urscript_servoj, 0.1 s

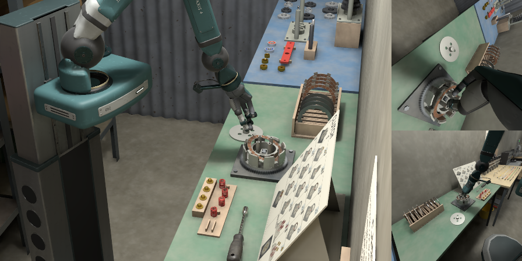R joints -45 34 130 -14 -63, 394 301 123, 50 -26 -83, -7 94 -34, 4, tips 16 34 124, 16 61 125, 6 43 74. Torso joints 774. Base. Camera 1182 -1097 1041, -50 71 -50, 83 56 -2
servoj([-0.7840, 0.5864, 2.2664, -0.2415, -1.1018])
rq_move(246)
set_thumb([0.016, 0.034, 0.124])
set_index([0.016, 0.061, 0.125])
set_middle([0.006, 0.043, 0.074])
set_torso([0.774])
set_base([0.000, 0.000, 0.0000])

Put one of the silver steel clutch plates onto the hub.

servoj([-0.7816, 0.6447, 2.2440, -0.2697, -1.0469])
rq_move(245)
set_index([0.016, 0.060, 0.126])
set_base([0.000, 0.000, -0.0002])
